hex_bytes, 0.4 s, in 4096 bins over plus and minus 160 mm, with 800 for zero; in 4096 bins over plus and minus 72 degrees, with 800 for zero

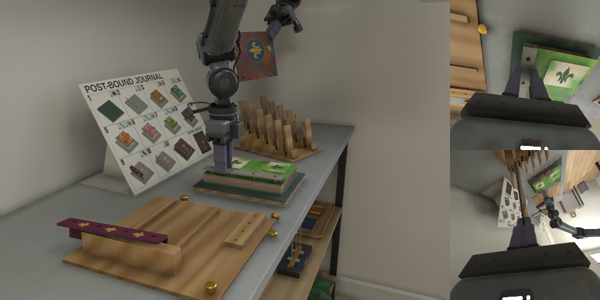R 153 37 1437, -42 63 -65, 72 -21 -67, 3. L -5 333 944, 1 100 0, 41 0 91, 23. Base. Camera 1220, 0 29 96, 100 1 0

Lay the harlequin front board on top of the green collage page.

800800800800800800FFF7EB80D80980080080EDA9800800800
